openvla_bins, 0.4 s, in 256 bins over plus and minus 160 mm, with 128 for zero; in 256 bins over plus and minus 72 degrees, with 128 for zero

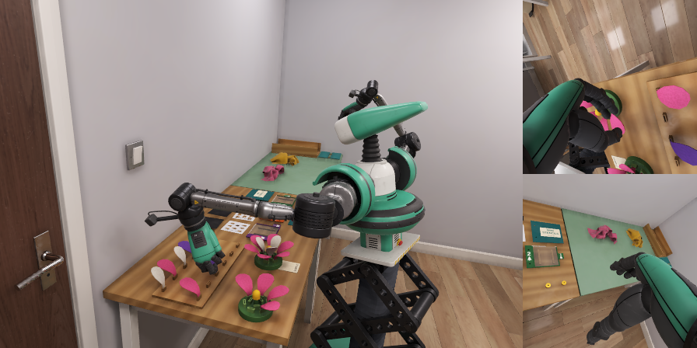R 414 -223 1664, -5 95 30, -53 -28 80, 96, tips 15 -12 123, 21 106 124, 4 106 125, -13 107 122, -28 104 102. L -145 244 979, 21 51 84, -26 -80 55, 21, tips 15 -29 125, 24 -64 126, 7 -65 126, -10 -40 66, -21 -39 60. Base. Camera 695, 5 -95 -30

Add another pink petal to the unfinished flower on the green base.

128 128 128 128 128 128 255 128 128 128 128 128 128 128 128 128 128 128 128 128 128 128 112 123 139 123 145 143 63 128 129 128 128 126 128 128 126 128 128 128 128 128 128 128 128 128 128
